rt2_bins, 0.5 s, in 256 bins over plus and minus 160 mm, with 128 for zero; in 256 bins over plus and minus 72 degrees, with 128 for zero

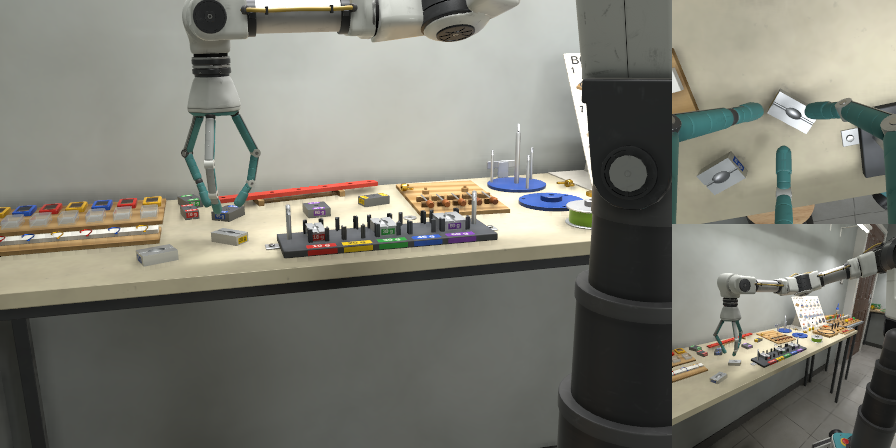R 682 -69 66, 0 0 -100, -99 -11 0, 44, tips 0 -28 200, 25 15 199, -25 14 200. Base. Camera -183 697 342, 61 -75 -27, -78 -63 -3

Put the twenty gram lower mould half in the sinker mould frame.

0 128 127 95 128 128 128 191 128 128 128 128 128 128 128 128 128 128 128 128
